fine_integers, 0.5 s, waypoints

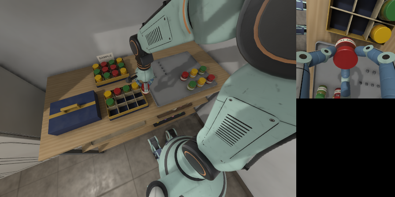R 356 69 966, -1 -1 -100, 96 -27 -1, 40, tips 0 -27 146, 24 14 146, -25 14 146. Base. Camera 36 185 1433, 44 -19 -88, -39 -92 0
35571,6939,96600,25023,18991,-158,3973,0,-2748,14617,2354,1386,14620,-2506,1419,14607,0,0,0

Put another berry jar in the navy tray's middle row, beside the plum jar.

38749,23554,95195,25068,19042,-57,2504,0,-1331,14101,509,241,13742,-629,444,13733,3,3,0
